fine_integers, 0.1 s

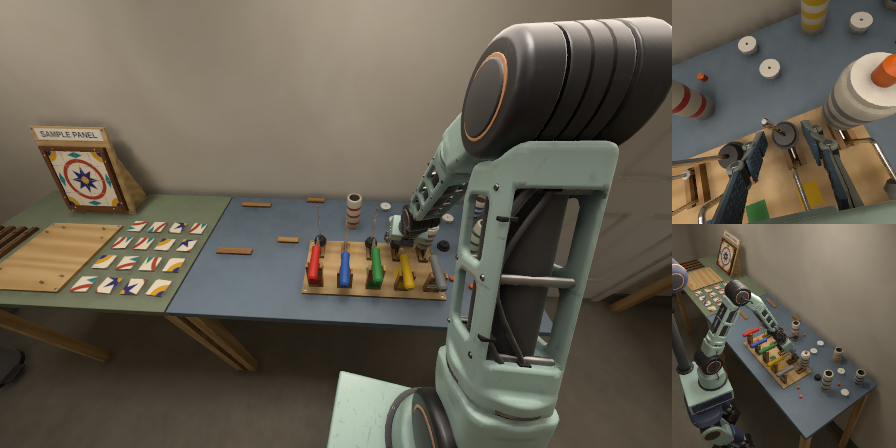R 540 44 75, 48 2 -88, 3 -100 0, 57. Base. Camera 0 152 675, 68 14 -72, 21 -98 0
54042,4366,7488,-30339,-479,-7812,5683,0,0,0

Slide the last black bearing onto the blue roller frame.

54200,4283,10791,-30338,-414,-7846,5680,-16,-20,0
